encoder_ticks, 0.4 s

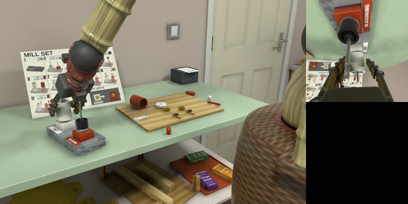R joints -43 13 54 78 -97 26 -53, 633 388 957, 71 6 -70, -7 100 1, 64. Torso joints 269. Camera -176 615 1253, 77 -55 -33, -59 -81 -2
1564,2193,2664,2932,940,2346,1449,64,269

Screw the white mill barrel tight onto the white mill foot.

1598,2336,2370,3063,1295,2280,1042,64,269
